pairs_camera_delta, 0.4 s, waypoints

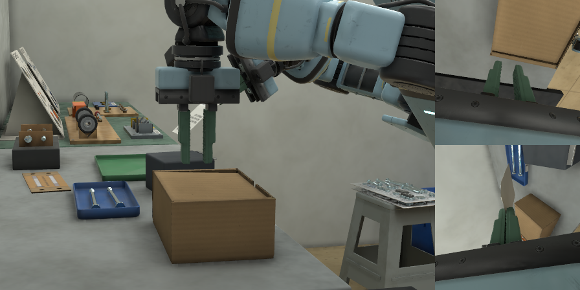R 5 -93 1377, -70 55 -46, 45 84 31, 0. L -29 13 978, -1 99 16, 98 -2 20, 20. Base. Camera 320, 1 -99 -15

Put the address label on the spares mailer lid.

R: position x=+4 y=+25 z=-150 rotation rx=-0.2 ry=+4.5 rz=+0.6 grip=-1 | L: position x=+0 y=+0 z=+0 | base forward=+0 left=+0 turn_left=+0.0
